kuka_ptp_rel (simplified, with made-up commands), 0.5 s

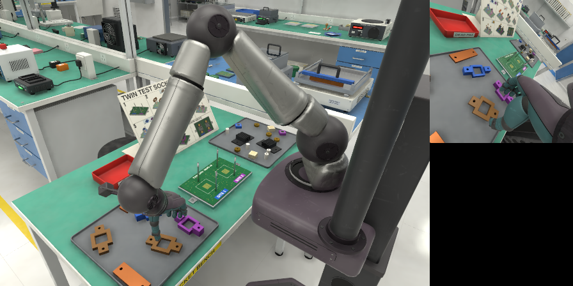R joints -34 48 32 104 -53 75 165, 335 271 89, 0 0 -100, 37 -93 0, 68, tips 15 5 125, 21 88 126, 4 88 125, -12 89 122, -27 89 109. Torso joints 720. Base. Camera -96 616 680, 52 -67 -53, -79 -62 1

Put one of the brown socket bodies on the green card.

PTP_REL {A1 0.30, A2 -1.12, A3 0.59, A4 0.00, A5 0.67, A6 0.87, A7 -0.70}
GRIP(68.0)
SET_torso({t1 -38.8})
